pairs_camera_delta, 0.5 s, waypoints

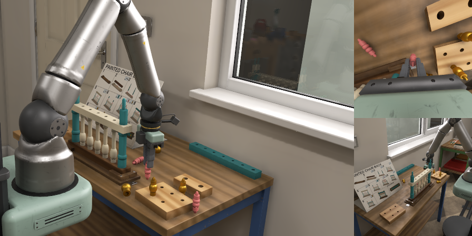R -96 150 1424, -7 95 31, 50 31 -81, 17. Base. Camera 657, 7 -95 -31

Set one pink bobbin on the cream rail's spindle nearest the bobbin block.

position x=-26 y=-168 z=+18 rotation rx=+6.4 ry=-4.2 rz=+5.1 grip=-17 | base forward=+0 left=+0 turn_left=+0.0
